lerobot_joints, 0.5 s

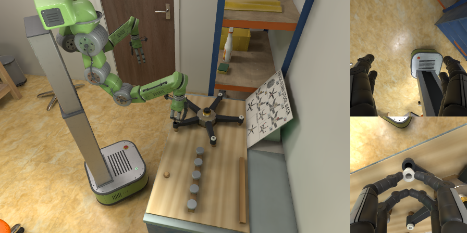R joints 36 -6 34 89 109 160 43, 387 -424 114, 0 0 -100, 87 50 0, 18, tips 18 -16 146, 18 18 146, -18 6 142, -18 -6 142. L joints 13 -32 77 65 124 143 -159, 427 275 142, 0 0 -100, 0 -100 0, 126, tips 18 74 147, 18 -74 147, -18 -74 147, -18 74 147. Torso joints 822. Base. Camera -41 -1202 991, 33 64 -70, 88 -48 -2
{"right_j1.pos": 36.3, "right_j2.pos": -6.4, "right_j3.pos": 34.4, "right_j4.pos": 89.2, "right_j5.pos": 108.9, "right_j6.pos": 160.2, "right_j7.pos": 43.1, "right_grip.pos": 14, "right_thumb_x.pos": 18.4, "right_thumb_y.pos": -16.2, "right_thumb_z.pos": 146.1, "right_index_x.pos": 18.4, "right_index_y.pos": 17.5, "right_index_z.pos": 145.8, "right_middle_x.pos": -18.4, "right_middle_y.pos": 6.3, "right_middle_z.pos": 141.9, "right_ring_x.pos": -18.4, "right_ring_y.pos": -5.6, "right_ring_z.pos": 141.8, "left_j1.pos": 12.7, "left_j2.pos": -32.0, "left_j3.pos": 76.9, "left_j4.pos": 65.3, "left_j5.pos": 124.0, "left_j6.pos": 142.7, "left_j7.pos": -158.7, "left_grip.pos": 100, "left_thumb_x.pos": 18.4, "left_thumb_y.pos": 74.0, "left_thumb_z.pos": 146.6, "left_index_x.pos": 18.4, "left_index_y.pos": -74.0, "left_index_z.pos": 146.6, "left_middle_x.pos": -18.4, "left_middle_y.pos": -74.0, "left_middle_z.pos": 146.6, "left_ring_x.pos": -18.4, "left_ring_y.pos": 74.1, "left_ring_z.pos": 146.5, "t1.pos": 822.0, "forward.pos": 0.0, "left.pos": 0.0, "turn_left.pos": 0.0}

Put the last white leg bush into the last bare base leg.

{"right_j1.pos": 36.2, "right_j2.pos": -6.6, "right_j3.pos": 30.5, "right_j4.pos": 92.8, "right_j5.pos": 112.0, "right_j6.pos": 157.4, "right_j7.pos": 46.0, "right_grip.pos": 2, "right_thumb_x.pos": 18.4, "right_thumb_y.pos": -2.8, "right_thumb_z.pos": 140.8, "right_index_x.pos": 18.4, "right_index_y.pos": -1.7, "right_index_z.pos": 138.5, "right_middle_x.pos": -18.4, "right_middle_y.pos": -0.3, "right_middle_z.pos": 138.7, "right_ring_x.pos": -18.4, "right_ring_y.pos": 1.4, "right_ring_z.pos": 138.7, "left_j1.pos": 12.7, "left_j2.pos": -32.0, "left_j3.pos": 76.9, "left_j4.pos": 65.3, "left_j5.pos": 124.0, "left_j6.pos": 142.7, "left_j7.pos": -158.7, "left_grip.pos": 100, "left_thumb_x.pos": 18.4, "left_thumb_y.pos": 74.0, "left_thumb_z.pos": 146.6, "left_index_x.pos": 18.4, "left_index_y.pos": -74.1, "left_index_z.pos": 146.5, "left_middle_x.pos": -18.4, "left_middle_y.pos": -74.1, "left_middle_z.pos": 146.5, "left_ring_x.pos": -18.4, "left_ring_y.pos": 74.1, "left_ring_z.pos": 146.5, "t1.pos": 822.0, "forward.pos": 0.0, "left.pos": 0.0, "turn_left.pos": 0.0}
